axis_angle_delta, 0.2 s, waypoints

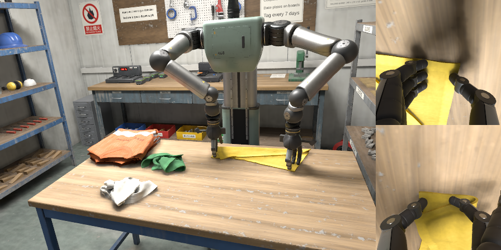R 355 -56 820, -2 0 -100, -99 -12 1, 38, tips 0 -29 145, 23 102 129, 0 27 146, -23 101 131. L 422 310 820, -1 0 -100, 96 -26 -1, 38, tips 0 29 145, 23 -27 146, 0 -27 146, -23 -27 147. Base. Camera 1663 291 1449, -89 -33 -33, -32 94 -8

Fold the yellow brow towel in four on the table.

right position: 0.0 0.0 -0.2; rotation: -0.33 0.94 -0.04 0.2; gripper: 3.2; thumb: 0.0 0.3 -0.1; index: 0.0 0.0 0.0; middle: 0.0 -0.5 -0.1; ring: 0.0 0.2 -0.2
left position: 0.0 0.0 -0.4; rotation: 0.12 0.94 -0.31 0.1; gripper: 3.3; thumb: 0.0 -0.4 -0.1; index: 0.0 0.2 0.0; middle: 0.0 0.2 0.0; ring: 0.0 0.2 0.0
base: 0.0 0.0 0.0
